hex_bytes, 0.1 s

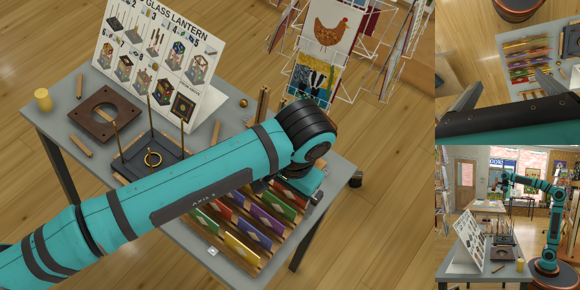R 167 859 463, 0 100 0, -78 0 62, 110. Camera 1172, 3 83 56, 100 -4 0

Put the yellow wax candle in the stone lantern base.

8037FC8047FE8018005D1
